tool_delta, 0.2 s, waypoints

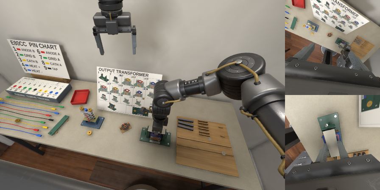R 79 635 318, 0 100 0, 21 0 98, 32. L -92 239 439, 0 100 0, 100 0 4, 110. Base. Camera 739, 0 74 67, 100 0 0

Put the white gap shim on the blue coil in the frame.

R500500507500500500494 L500501500500500501500 B501500500
